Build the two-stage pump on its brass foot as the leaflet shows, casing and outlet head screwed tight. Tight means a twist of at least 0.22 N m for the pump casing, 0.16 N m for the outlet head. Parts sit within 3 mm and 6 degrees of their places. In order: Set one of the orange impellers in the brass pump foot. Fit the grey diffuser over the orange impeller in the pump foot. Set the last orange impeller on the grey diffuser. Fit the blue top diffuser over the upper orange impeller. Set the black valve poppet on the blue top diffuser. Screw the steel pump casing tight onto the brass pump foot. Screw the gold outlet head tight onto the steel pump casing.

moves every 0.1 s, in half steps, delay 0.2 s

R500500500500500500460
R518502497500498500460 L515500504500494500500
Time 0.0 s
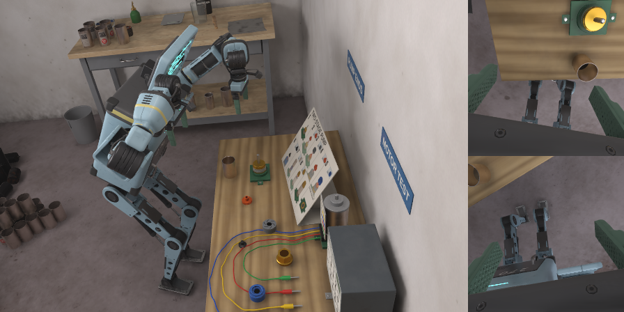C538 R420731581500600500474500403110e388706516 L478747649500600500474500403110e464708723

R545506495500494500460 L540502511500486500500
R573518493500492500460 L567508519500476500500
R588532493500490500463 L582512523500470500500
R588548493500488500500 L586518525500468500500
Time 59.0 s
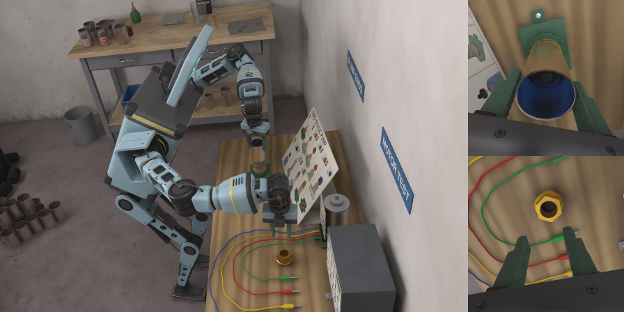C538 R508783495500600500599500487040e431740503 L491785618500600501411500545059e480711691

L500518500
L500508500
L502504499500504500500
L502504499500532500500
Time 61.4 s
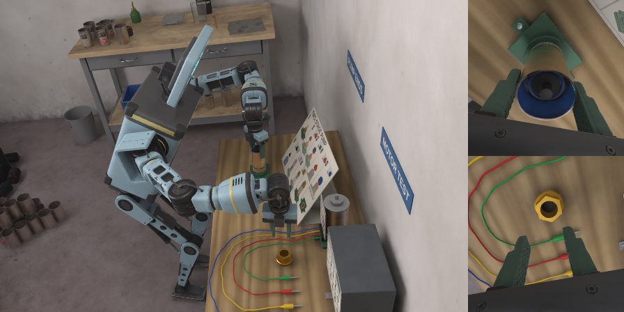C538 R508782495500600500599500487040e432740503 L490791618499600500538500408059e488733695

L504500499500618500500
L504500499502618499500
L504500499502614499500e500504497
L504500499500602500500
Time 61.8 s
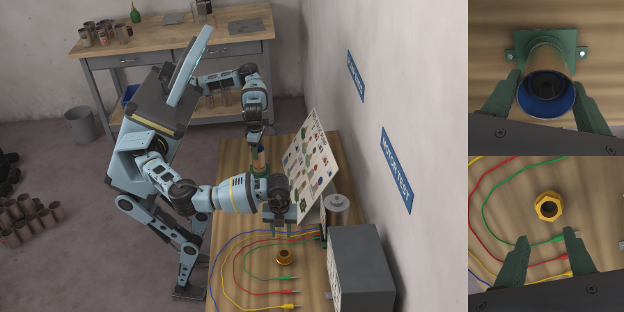C538 R508783495500600500599500487040e431740503 L490791618499600500453500412059e488736694

L504500499500580500500
L504500499502546499500
hold
hold
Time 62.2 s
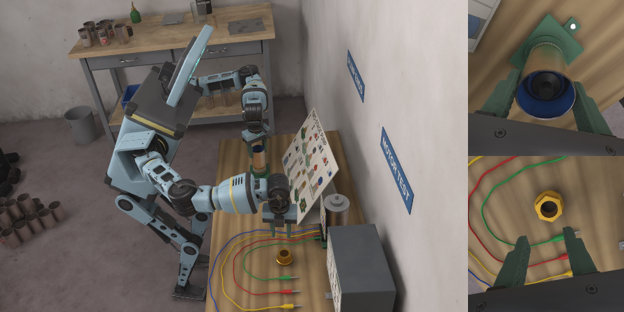C538 R508782495500600500599500487040e431740503 L490791618499600501408500461059e488737694

L504502499500502500511
hold
hold
hold
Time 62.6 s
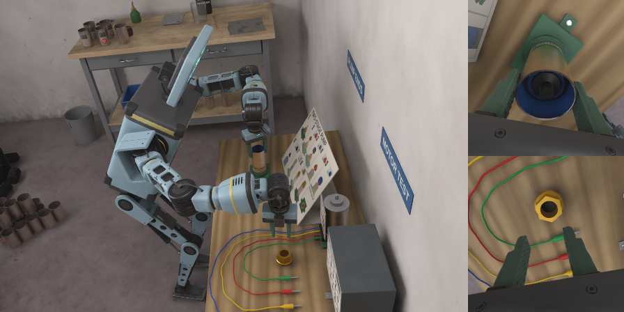C538 R508782495500600500599500487040e431740503 L491791618499600501407500464067e488737694

L498498501502494499500
L498498501500470500500
L500500500500440500500
L501500502500414500500e498486501
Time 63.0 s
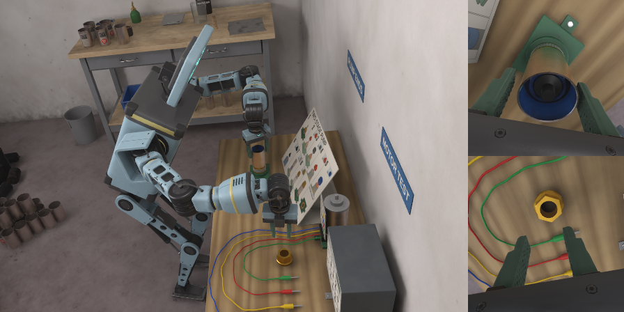C538 R508783495500600500599500487040e431740503 L491791618500600501408500460070e488737694

L500500503500398500500
L498498501500390500500
L498500501500388500500
L498500501500388500500
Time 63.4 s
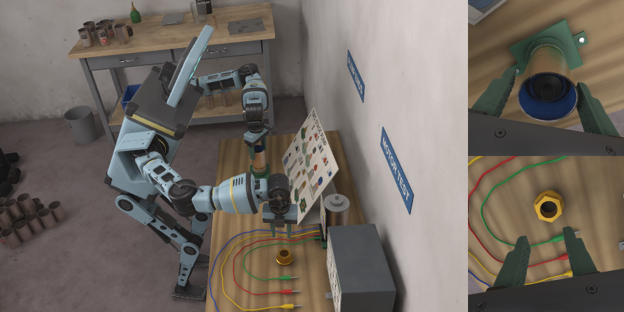C538 R508783495500600500599500487040e432740503 L491791618499600501453500412070e488735695

L498500501500390500500
L498500501500390500500e497484502
L497500500500388500500
L497498500500390500500
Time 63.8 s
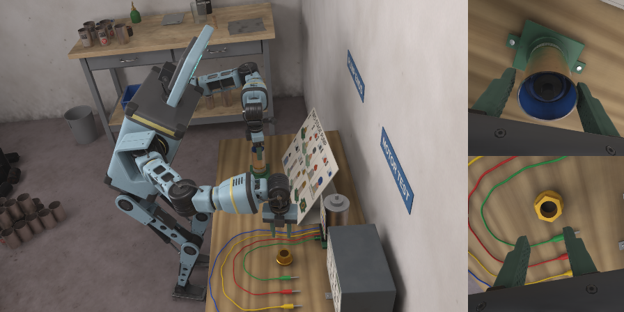C538 R508783495500600500599500487040e432740503 L491791618499600500535501406070e487732695

L499498498500390500500
L499500498500390500500e496480498
L499500498500390500500
L499500498500390500500
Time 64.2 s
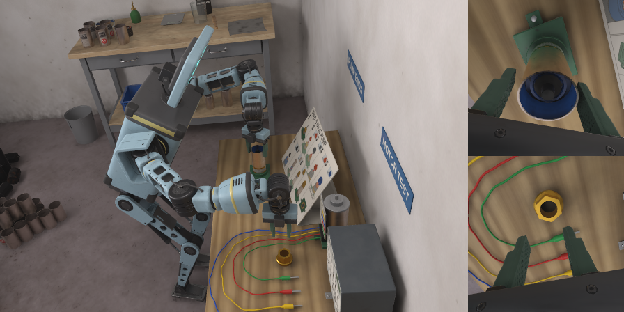C538 R508783495500600500599500487040e431740503 L490791618499600500593501464070e487729695

L499504498500388500500
L500500497502390499500e494478495
L499498498502392499500
L499498498500390500500
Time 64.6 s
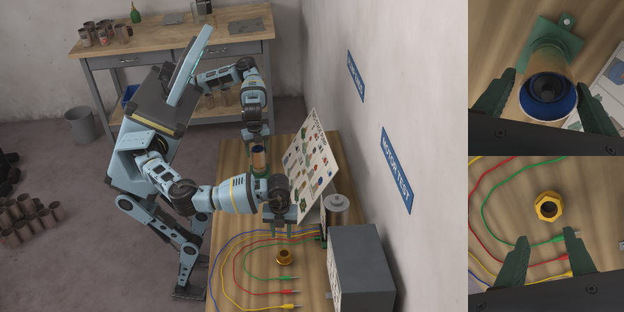C538 R508783495500600500599500487040e431739503 L490791618500600500589501546070e486725694

L502500499500390500500
L502500499500390500500e491474494
L502500499500390500500
R499500498 L502500499500390500500
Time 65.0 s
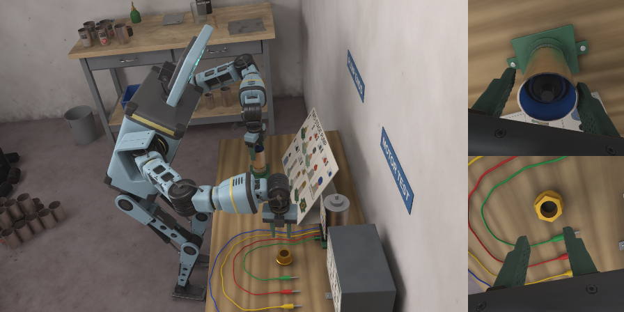C538 R508783495500600500599500487040e431740503 L490791618500600500526500597070e484720693

L502500499500390500500
L502500499502388499500
L500500500502392499500
L500500500500406500500
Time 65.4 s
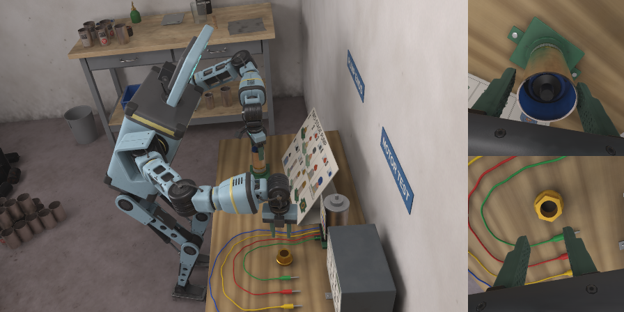C538 R508783495500600500599500487040e431740503 L491790617500600500445500584070e482716691

L501500502500426500500
L501498502500458500500e492484496
L500500500500486500500
hold
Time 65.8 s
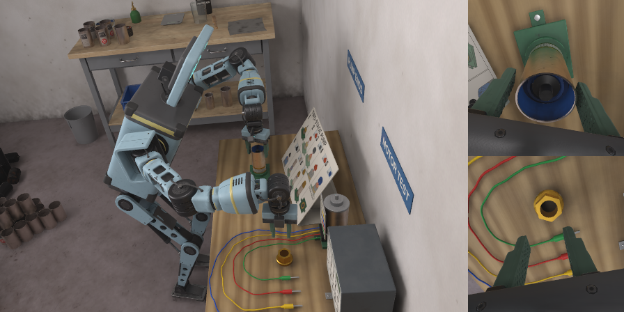C538 R508783495500600500599500487040e431740503 L491790618500600501406500535070e481712690

hold
L500500500500500500460
L500500500500500500460
L500500500500500500460
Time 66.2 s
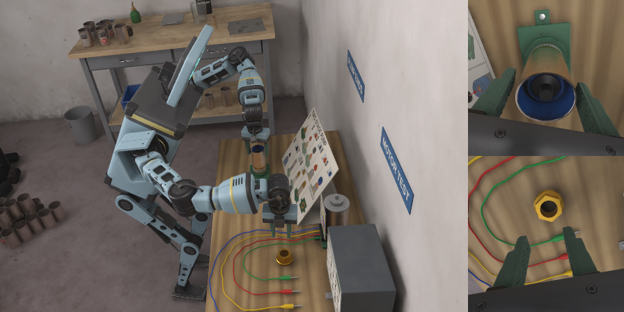C538 R508783495500600500599500487040e431740503 L491790617500600501405500532069e480712689

L503500500500500500460
L503500500500506500490
L502500499500532500490
L502500499500560500490
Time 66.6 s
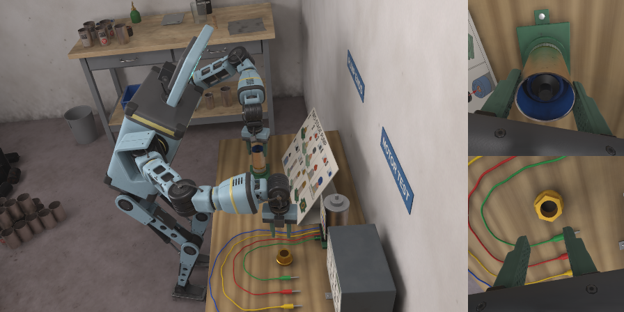C538 R508783495500600500599500487040e431740503 L491790618500600501406499533058e481712690

L502500499500586500500
L502500499500604500500
L502498499498612501500
L500498497498614501500e508520509
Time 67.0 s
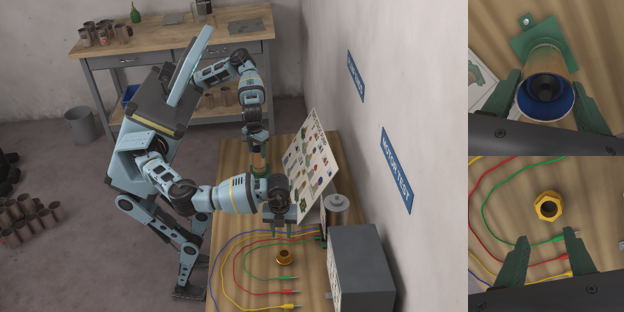C538 R508782495500600500599500487040e431740503 L490791618500600501441499581058e483716691

L500498497500614500500
L500498497500612500500
L500498497500614500500
L499498498500614500500
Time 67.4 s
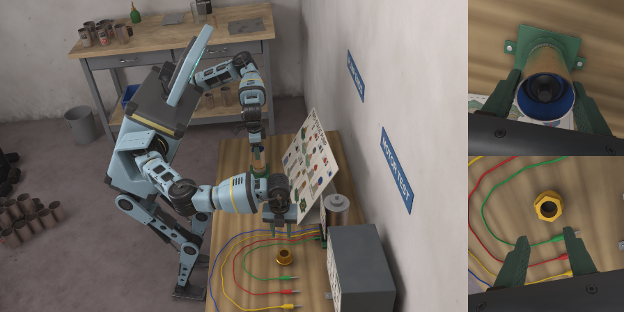C538 R508782495500600500599500487040e431740503 L490791618501600500522500598058e484721693

L499498498500616500500e505518504
L499498498500612500500
L499498498500614500500
L499498498501614502500
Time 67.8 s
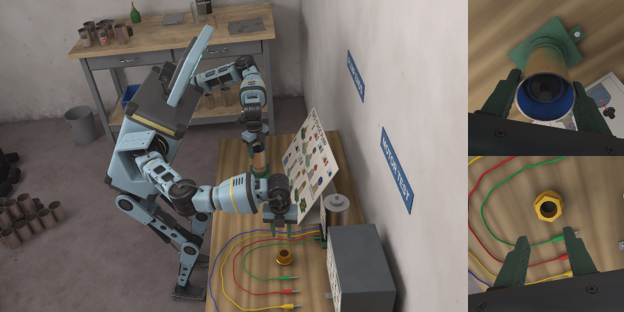C538 R508783495500600500599500487040e432740503 L490791618500600500588500548058e486726695

L499498498501614502500e503512498
L497498500500614500500
L497498500500614500500
L497498500501614502500
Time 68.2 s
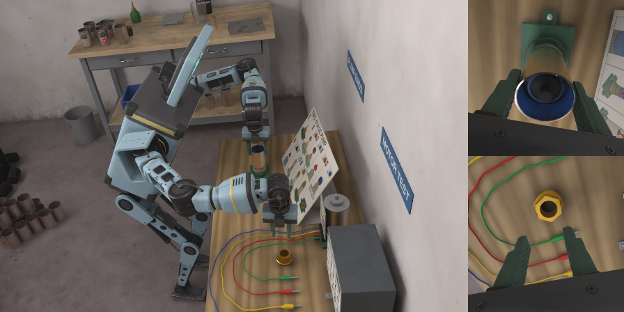C538 R508782495500600500599500487040e431739503 L491791618500600500594500466058e487729695

L497498500501614502500
L497498500501614502500e502512499
L498498501501614502500
L498498501501612502500
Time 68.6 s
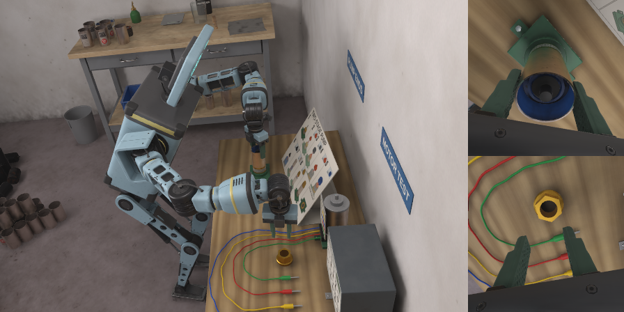C538 R508783495500600500599500487040e431740503 L491791618499600500536500407058e487733695

L498498501501612502500e501506494
L500498503501614502500
L500498503503614500500
L500498503502610499500
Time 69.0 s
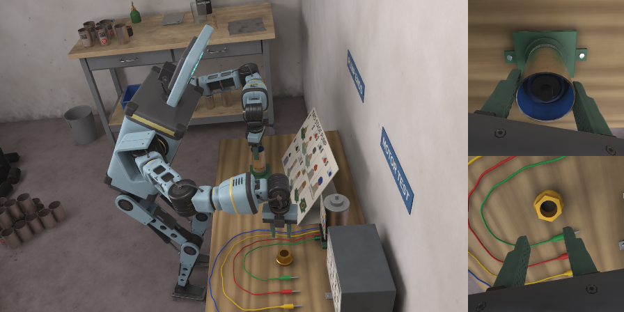C538 R508783495500600500599500487040e431739503 L491791618499600500454500411058e488735694

L500498503502598499500
L502498503502576499500
L502498503502544499500
L502498503502516499500
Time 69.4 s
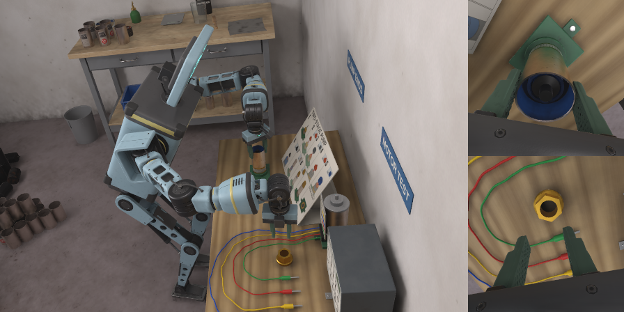C538 R508783495500600500599500487040e431740503 L491791617499600500407500463058e488738694

hold
hold
L502498503502500499511
hold
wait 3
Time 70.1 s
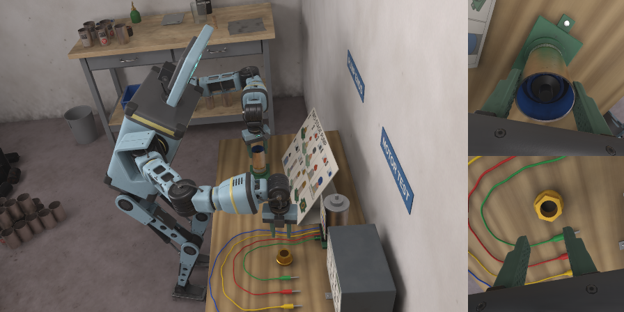C538 R508783495500600500599500487040e431740503 L491791617499600500405500470058e488738694

hold
L500500500500484500500e500494503
L500500500500456500500
L500500503500426500500
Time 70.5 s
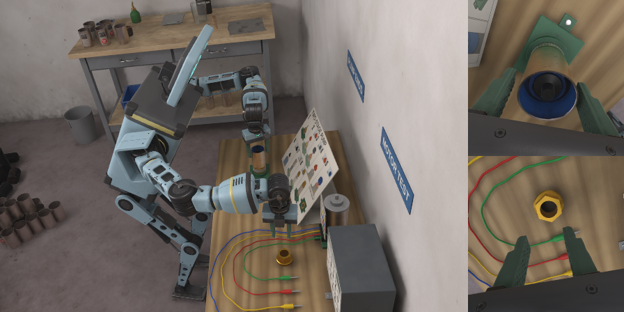C538 R508783495500600500599500487040e432740503 L491791618500600501405500468069e488737694

L500498503500404500500
L500500503500392500500e498486504
L498500501500388500500
L498500501500388500500
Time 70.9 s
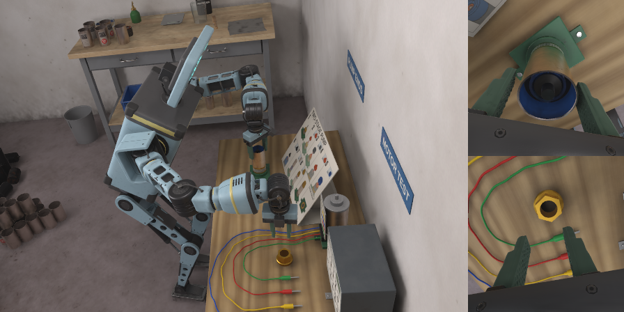C538 R508783495500600500599500487040e431740503 L491791618499600501440500420069e488735695

L498502501500386500500
L498500501500388500500e500486503
L497500500500388500500
L497500500500388500500
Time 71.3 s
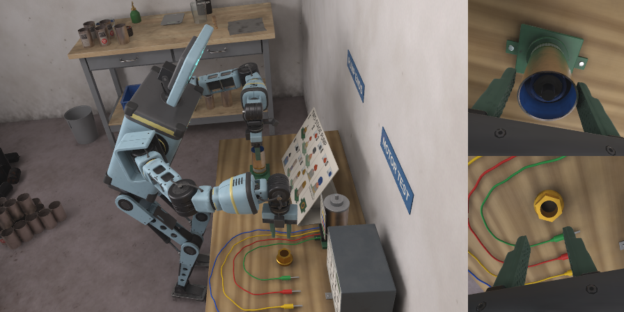C538 R508783495500600500599500487040e431739503 L491791618499600501521501402069e487733695

L497502500500390500500e497484502
L499500498499390498500
L499498498499388498500
L499500498500388500500
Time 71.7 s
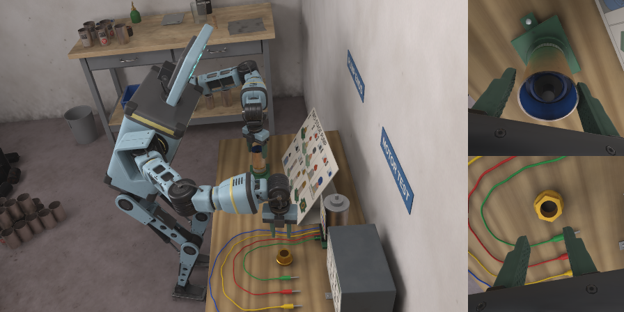C538 R508783495500600500599500487040e431739503 L490791618499600500587501451069e487730695

L500500497500388500500e495480496
L500500497500386500500
L499498498500388500500
L499498498500390500500
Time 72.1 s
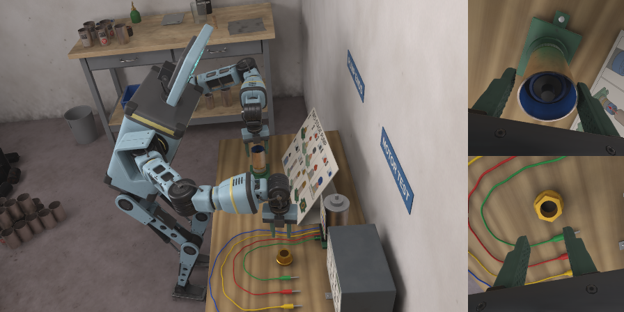C538 R508783495500600500599500487040e431740503 L490791618500600500594500533069e486726694

L500500497500388500500e494480495
L502500499500388500500
L502500499500390500500
L502500499500390500500e491474494
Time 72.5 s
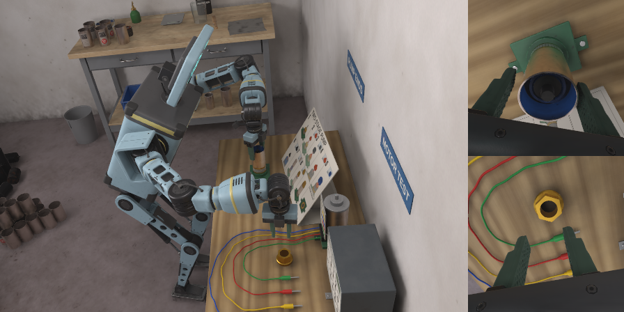C538 R508783495500600500599500487040e431740503 L490791617500600500537500593069e485722693

L502500499500388500500
L500500500502388499500
L500502500500388500500
L503500500500398500500
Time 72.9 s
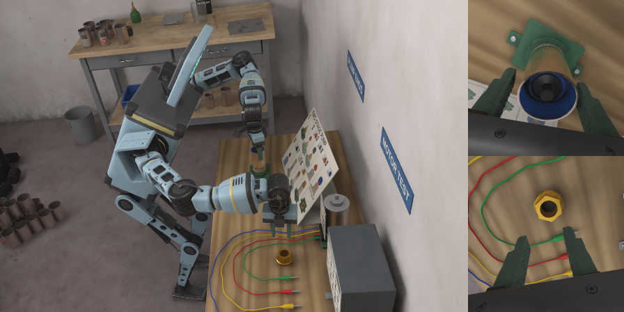C538 R508783495500600500599500487040e431740503 L491791617500600500455500589069e483717691

L501500502500414500500
L501500502500442500500
L500500500500472500500
hold
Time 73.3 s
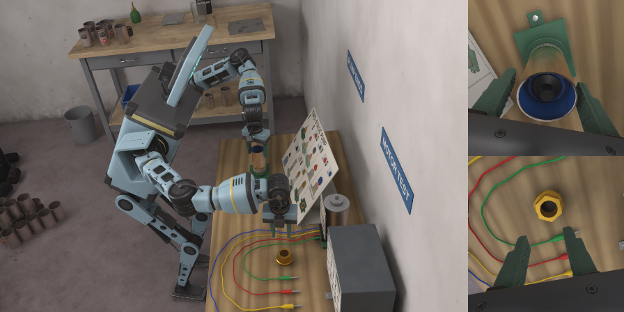C538 R508783495500600500599500487040e431740503 L491791618500600501408500538069e481714690

hold
L500500500500502500460
L500500500500502500460
L500500500500500500460
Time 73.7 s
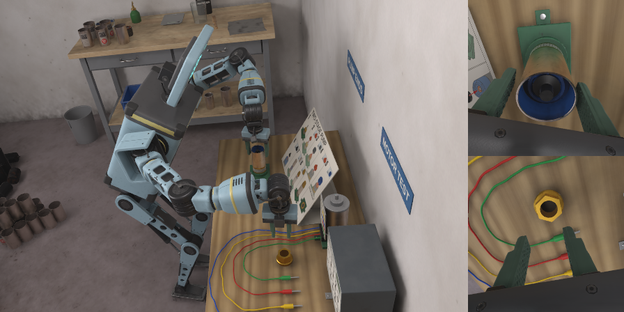C538 R508783495500600500599500487040e431740503 L491791618500600501405500532069e481714690

L502500499500500500460
L502500499500504500490
L502500499500530500490e500500500
L502500499500562500490
